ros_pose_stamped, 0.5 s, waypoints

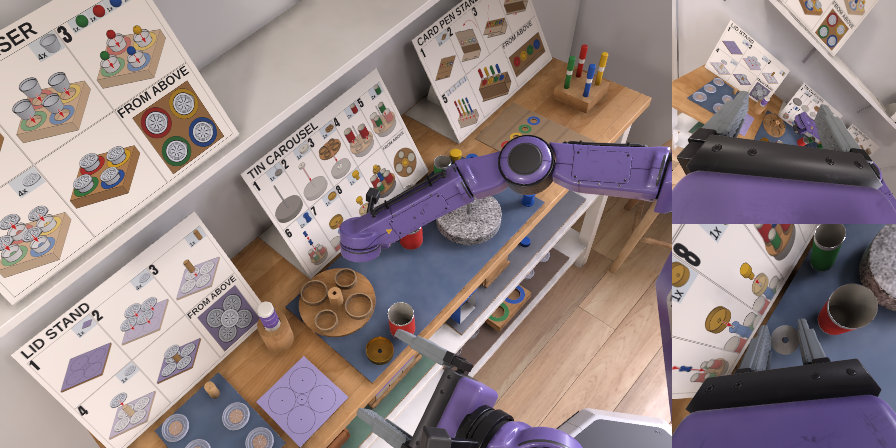R 665 -317 67, 6 -62 -78, -100 -10 0, 39. L 519 184 477, 83 -49 -26, -35 -83 44, 94. Camera 423 466 1173, 24 -57 -79, -97 -20 -15
right_pose: {position: {x: 0.6654, y: -0.3171, z: 0.0669}, orientation: {x: 0.698, y: -0.634, z: 0.247, w: 0.223}}
right_gripper: {position: 0.0389}
left_pose: {position: {x: 0.5193, y: 0.1839, z: 0.4774}, orientation: {x: 0.793, y: -0.024, z: 0.534, w: 0.291}}
left_gripper: {position: 0.0940}

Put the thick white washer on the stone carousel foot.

right_pose: {position: {x: 0.5258, y: -0.3935, z: 0.1887}, orientation: {x: 0.842, y: -0.428, z: 0.293, w: 0.149}}
right_gripper: {position: 0.0280}
left_pose: {position: {x: 0.5183, y: 0.1832, z: 0.4779}, orientation: {x: 0.793, y: -0.024, z: 0.535, w: 0.291}}
